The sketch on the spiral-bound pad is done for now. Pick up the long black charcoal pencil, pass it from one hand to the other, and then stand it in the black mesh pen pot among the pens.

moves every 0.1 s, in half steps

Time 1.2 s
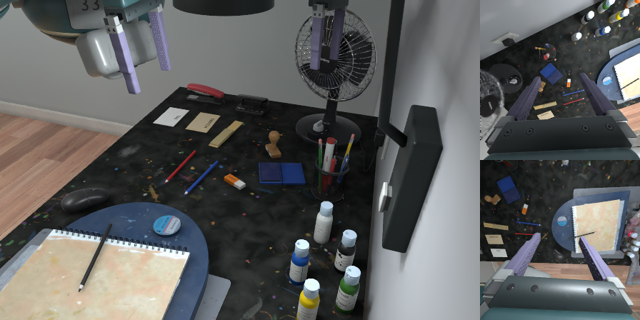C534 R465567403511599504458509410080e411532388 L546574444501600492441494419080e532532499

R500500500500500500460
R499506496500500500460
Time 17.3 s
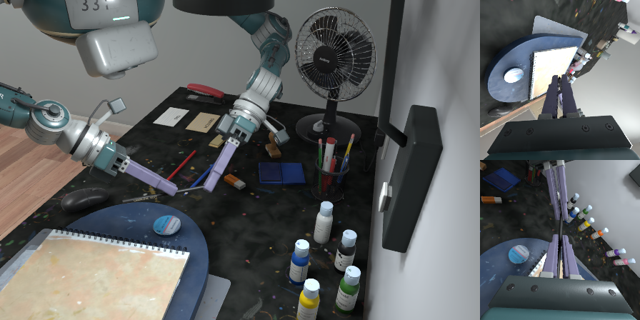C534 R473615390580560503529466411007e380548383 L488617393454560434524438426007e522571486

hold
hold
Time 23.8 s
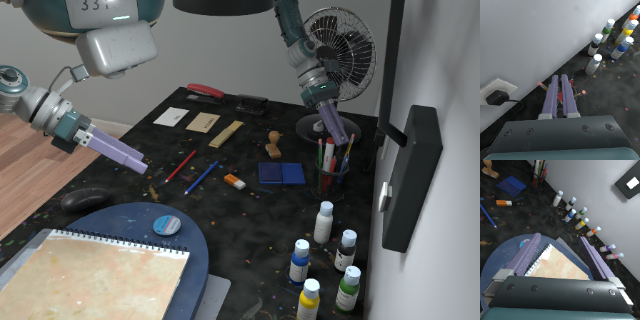C534 R460601391580560504530466411080e367534383 L564622443540568439416500445007e521544517

L498518500e525478471
L498514498e520486474
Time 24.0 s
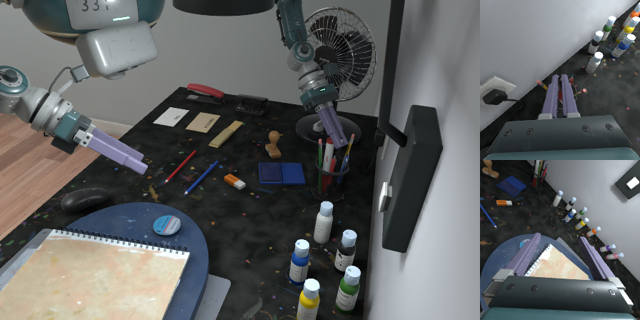C534 R460602391580560504530466411080e367534383 L564623443540568439416500445007e524542514

L498510498498500500500e513490481
hold
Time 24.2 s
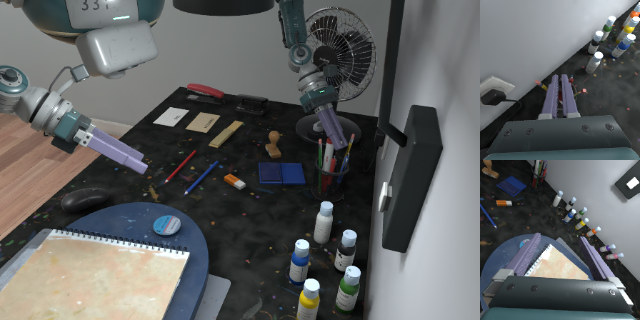C534 R460601391580560504530466411080e367534383 L563624443540568439416500445007e525541512

hold
hold
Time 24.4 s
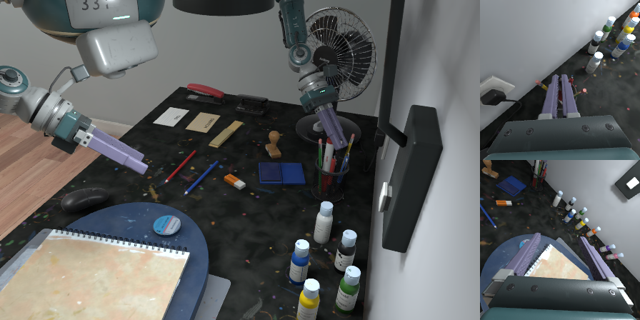C534 R461601391580560504530466411080e367534383 L563624443540568438416500445007e526540512

L498506500
hold
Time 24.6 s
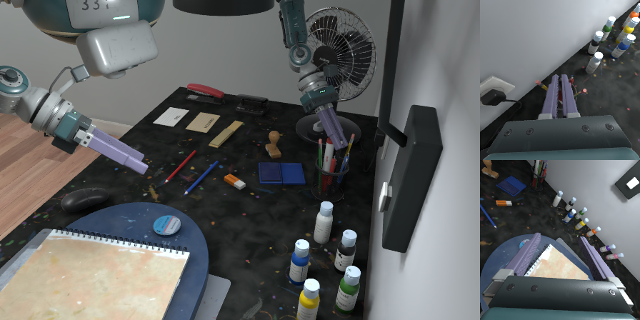C534 R461601391580560504530466411080e367534383 L564624443540568438416500446007e526540512

hold
L496504501500500500513
hold
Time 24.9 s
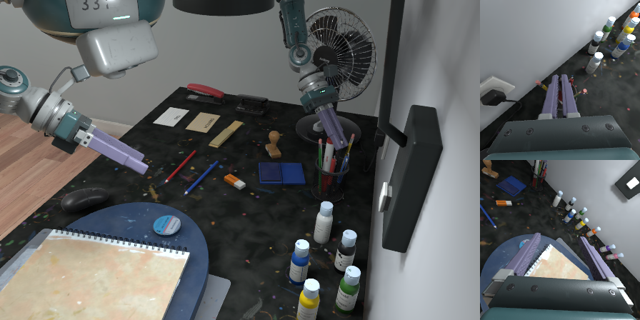C534 R461601391580560504530466411080e367534383 L564624443540568438416500446007e526540512

hold
hold
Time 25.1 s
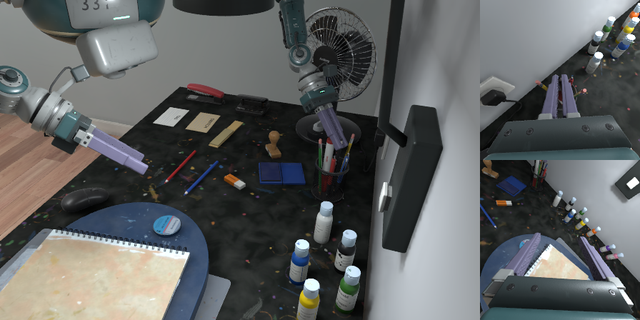C534 R461601391580560504530466411080e367534383 L563624443540568438416500446009e526540512

hold
L502500498500500500500
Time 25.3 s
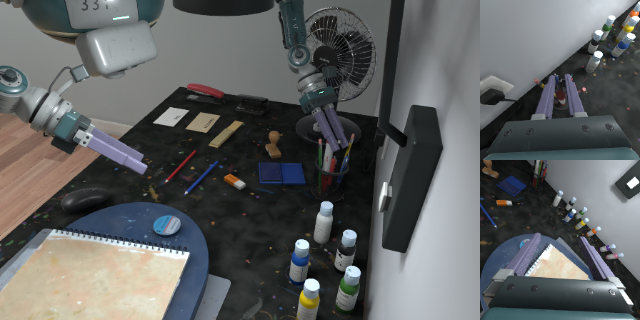C534 R460601391580560504530466411080e367534383 L563625443540568438416500446020e526541512

L500500500
L497494505
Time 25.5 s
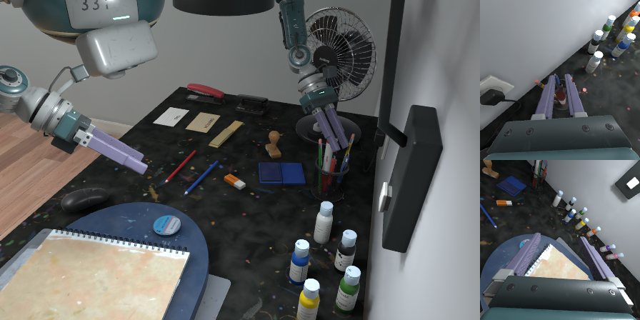C534 R460601391580560504530466411080e367534383 L563625443540568438416500446020e526541511

L494486511
L488472521
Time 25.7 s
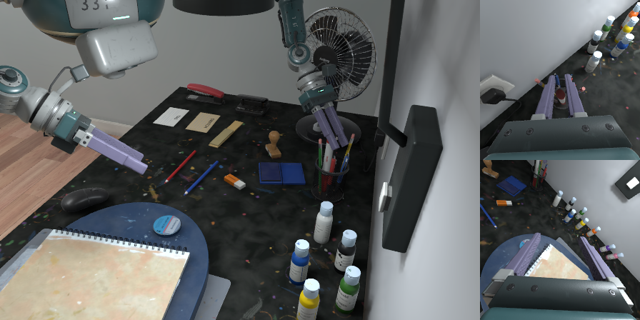C534 R460601391580560504530466411080e367534383 L563624444540568438416500446020e525540513

L482460526
L488468521
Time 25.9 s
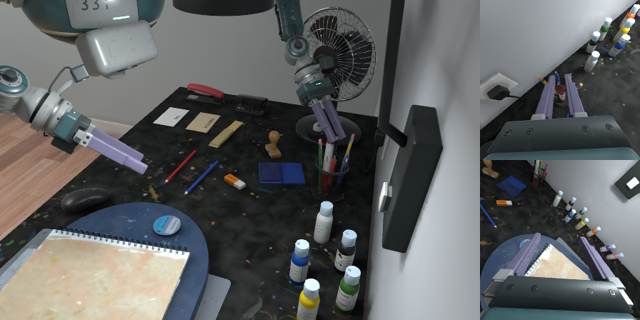C534 R460601391580560504530466411080e367534383 L561620446540568438416500446020e523537517

Le483502519
L500496500e485516517
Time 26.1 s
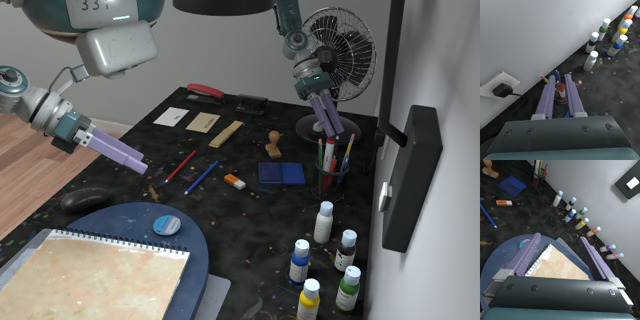C534 R460601391580560504530466411080e367534383 L560618448540568438416500446020e521536519

Le486516515
Le488514512
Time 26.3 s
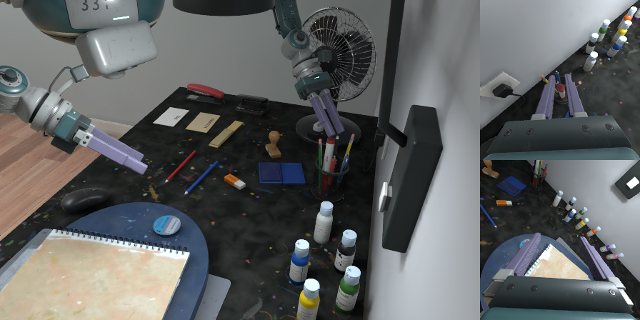C534 R460601391580560504530466411080e367534383 L560618447540568438416500446020e520538520

Le486520513
Le488520510
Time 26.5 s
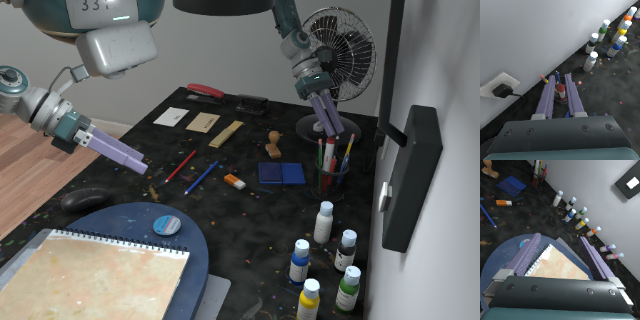C534 R460601391580560504530466411080e367534383 L560618447540568438416500445020e518540522

Le488516510
Le487520508
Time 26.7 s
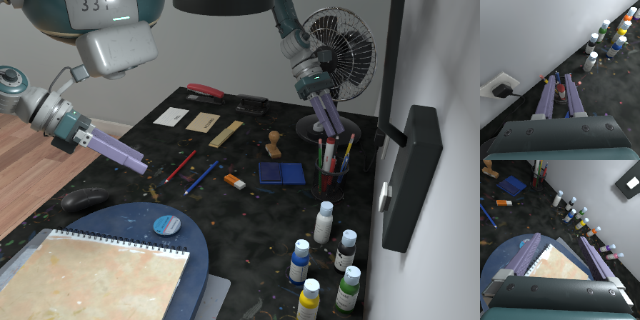C534 R460601391580560504530466411080e367534383 L560618447540568438416499446020e517542523

Le485524509
Le485522509
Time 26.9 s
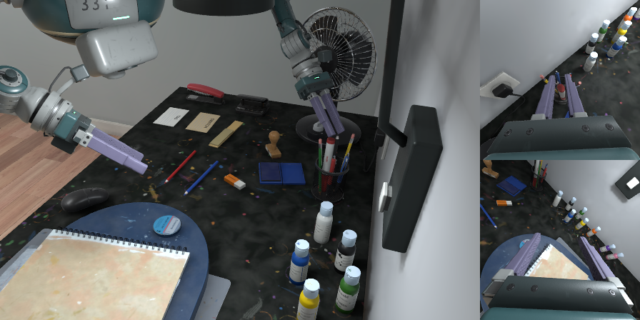C534 R460601391580560504530466411080e367534383 L560618447540568438416499445020e515544524

L495488507500500500540e482510513
L484462523500500500540e475474527
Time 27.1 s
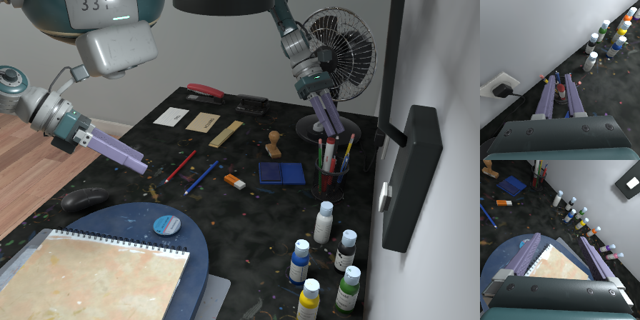C534 R460601391580560504530466411080e367534383 L560617447540568438416499445020e514545525

L478442535502500500540e471446532
L478440535502502500540e471436530
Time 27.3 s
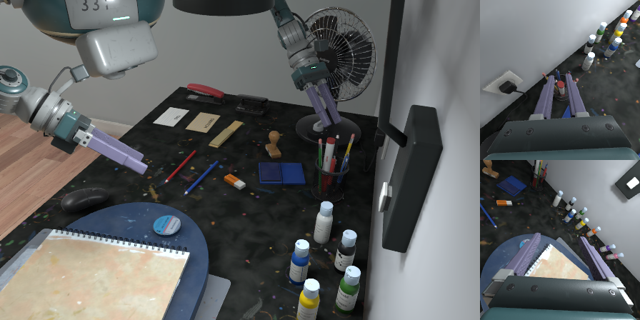C534 R460601391580560504530466411080e367534383 L558611451540568439416500445027e511540529

L483450528500502500540
R500500500 L487464519498500500540
